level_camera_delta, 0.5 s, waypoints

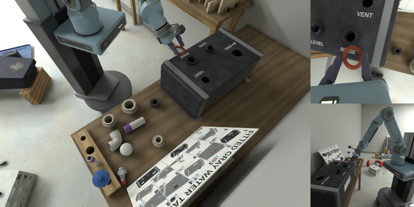R 89 504 568, 55 77 -32, -49 0 -87, 50. Camera 729, 0 86 51, 100 1 0

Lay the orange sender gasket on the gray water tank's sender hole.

R614508533500498500499
